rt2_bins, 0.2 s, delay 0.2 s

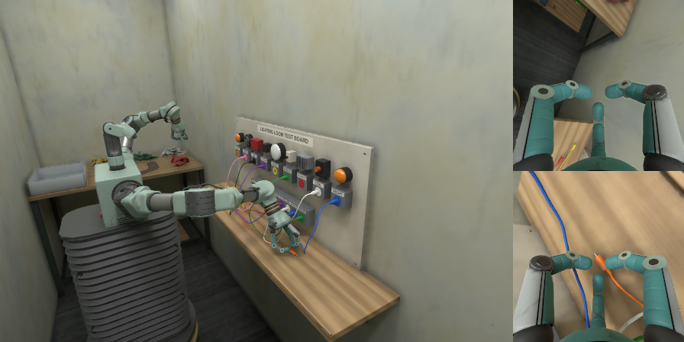R 539 -593 25, 17 -56 -81, -24 77 -59, 22, tips 0 -19 132, 17 9 133, -17 10 132. L 438 477 284, 29 51 -81, 40 70 59, 23, tips 0 19 133, 16 -10 132, -17 -10 133. Base. Camera -4 -1348 640, 45 84 -31, 88 -48 -4

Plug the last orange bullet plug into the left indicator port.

0 129 130 128 128 128 128 215 128 128 128 128 128 128 128 128 128 128 128 128 128 128 128 214 128 128 128 128 128 128 128 128 128 128 128 128
